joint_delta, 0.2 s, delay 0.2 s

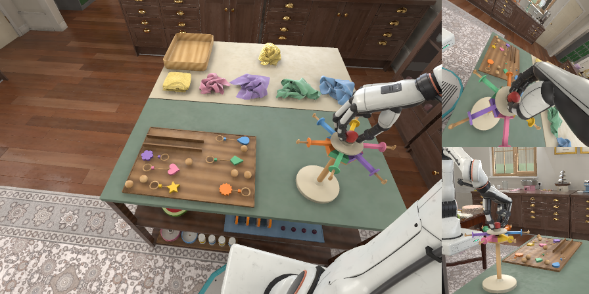R joints 27 15 95 4 102 -147, 532 -106 1089, 0 1 -100, 17 99 1, 24, tips 20 43 176, 34 88 178, 9 89 177, -14 59 80, -31 59 73. Torso joints 523. Base. Camera 15 173 1588, 60 15 -79, 25 -97 0

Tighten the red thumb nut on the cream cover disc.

R514342694696151927485t503515496i499495498m500496499r500501499l501500500 B500500500
